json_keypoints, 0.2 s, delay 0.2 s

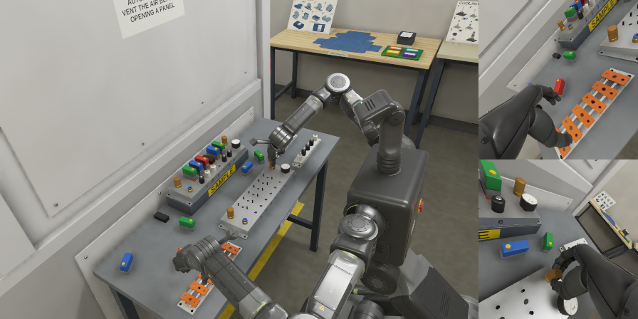R 502 -162 68, 3 -1 -100, 56 -83 2, 16, tips 14 32 123, 24 63 125, 6 63 124, -10 43 56, -22 42 51. L 442 444 77, 0 0 -100, -96 29 0, 72, tips 15 -4 125, 24 -90 126, 6 -90 126, -10 -40 66, -21 -39 60. Base. Camera -56 893 970, 46 -66 -60, -84 -53 -6
{"right": {"points": [498.8, -160.7, 188.1, 492.4, -146.8, 67.8, 512.4, -176.5, 68.6], "thumb": [14.0, 32.4, 123.2], "index": [24.1, 63.4, 125.1], "middle": [5.8, 63.1, 124.2], "ring": [-10.5, 42.6, 56.0], "little": [-21.9, 41.8, 50.8]}, "left": {"points": [442.2, 444.5, 197.4, 398.4, 457.5, 77.4, 486.0, 430.8, 77.4], "thumb": [14.5, -3.6, 124.6], "index": [23.9, -90.2, 125.9], "middle": [6.0, -90.0, 125.7], "ring": [-9.7, -40.0, 65.9], "little": [-21.5, -39.2, 59.8]}, "base": [0.0, 0.0, 0.000]}

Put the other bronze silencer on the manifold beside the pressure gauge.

{"right": {"points": [498.7, -158.7, 188.3, 497.4, -150.9, 68.1, 507.5, -169.4, 68.6], "thumb": [21.1, 58.5, 112.2], "index": [21.0, 47.0, 119.1], "middle": [5.6, 52.9, 120.0], "ring": [-10.7, 42.8, 55.8], "little": [-21.1, 41.0, 51.2]}, "left": {"points": [429.8, 499.7, 172.8, 384.7, 499.9, 52.6, 476.1, 500.0, 53.1], "thumb": [14.9, -4.0, 124.6], "index": [23.8, -89.6, 125.9], "middle": [5.9, -89.9, 125.7], "ring": [-9.7, -40.1, 66.1], "little": [-21.3, -39.2, 59.4]}, "base": [0.1, 0.0, 0.000]}
